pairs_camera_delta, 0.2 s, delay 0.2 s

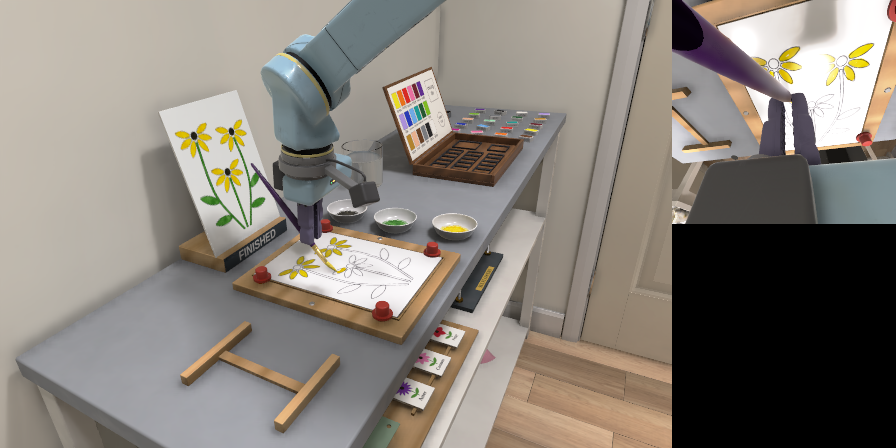R -35 11 633, -1 88 48, 50 -41 76, 7. Camera 355, -5 -90 -44

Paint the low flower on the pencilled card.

position x=+4 y=-4 z=+9 rotation rx=+0.0 ry=+0.0 rz=+0.1 grip=-7
